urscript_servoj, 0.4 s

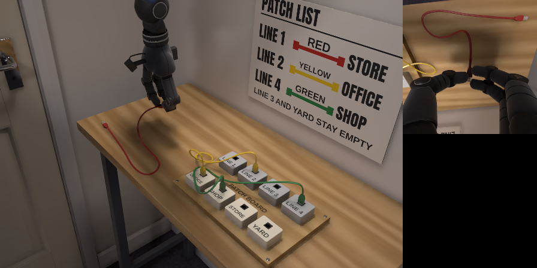R joints -35 126 18 115 -56 11 96, 661 -528 100, 8 -4 -100, 75 66 4, 4, tips 0 -15 159, 15 13 160, -15 11 160. Torso joints 658. Base. Camera -202 -790 605, 82 15 -55, 19 -98 1
servoj([-0.6172, 2.1911, 0.3100, 2.0031, -0.9735, 0.1982, 1.6677])
rq_move(248)
set_thumb([0.000, -0.015, 0.159])
set_index([0.015, 0.013, 0.160])
set_middle([-0.015, 0.011, 0.160])
set_torso([0.658])
set_base([0.000, 0.000, 0.0000])

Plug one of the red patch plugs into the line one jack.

servoj([-0.6006, 2.1475, 0.3011, 1.9646, -1.0502, 0.2232, 2.0009])
rq_move(255)
set_thumb([0.000, -0.009, 0.155])
set_index([0.015, 0.007, 0.157])
set_middle([-0.015, 0.007, 0.158])
